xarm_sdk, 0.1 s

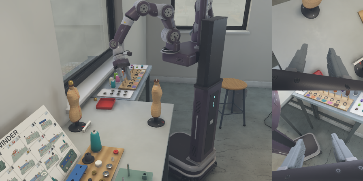R 233 -374 343, 21 73 -65, 96 -28 -2, 60. L 115 560 227, -51 13 -85, 7 99 11, 46. Base. Camera -901 1478 756, 65 -64 -41, -71 -70 -3
right.set_servo_cartesian([233.1, -374.3, 342.8, -178.6, -49.5, 72.5])
right.set_gripper_position(546)
left.set_servo_cartesian([114.8, 560.1, 226.6, 172.6, -31.0, 179.6])
left.set_gripper_position(413)
base.move(0.0, 0.0, 0.0)

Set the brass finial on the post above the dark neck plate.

right.set_servo_cartesian([233.2, -374.1, 342.8, -178.6, -49.4, 72.5])
left.set_servo_cartesian([172.0, 572.8, 194.5, 172.5, -24.2, 186.7])
